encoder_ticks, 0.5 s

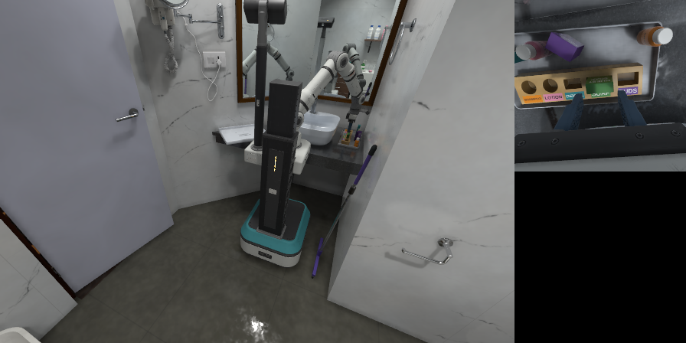R joints 38 38 97 0 45 56, 505 -345 826, 0 1 -100, -100 7 0, 49. Torso joints 427. Base. Camera -1141 -257 1434, 77 30 -56, 38 -93 3
2480,2484,3155,2054,2556,2680,49,427,0,0,2048

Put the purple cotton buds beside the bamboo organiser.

2479,2451,3168,2002,2501,2554,40,427,0,0,2048
